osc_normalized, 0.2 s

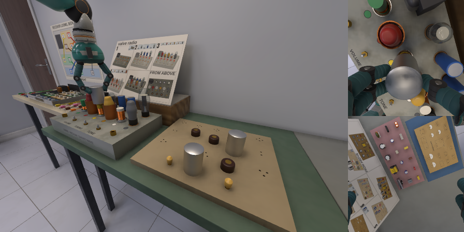R 297 -365 334, 0 1 -100, 0 100 1, 126, tips 0 -75 146, 12 74 147, -12 74 147. L 269 614 145, 1 0 -100, 100 -10 1, 34, tips 0 25 144, 12 -27 146, -12 -26 146. Base. Head 49 23. Camera 169 70 235, 61 69 -39, 75 -66 0

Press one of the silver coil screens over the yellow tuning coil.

[0.000, 0.000, 0.000, 0.000, 0.000, 0.000, -1.00, 0.000, 0.000, 0.000, 0.000, 0.000, 0.000, 0.000, 0.000, 0.000, 0.000, -0.001, -0.097, 0.000, 0.000, 0.000, 0.70, 0.000, 0.000, 0.000, 0.000, 0.000, 0.000, 0.000, 0.000, 0.000, 0.000, 0.000, 0.000, 0.000, 0.000]
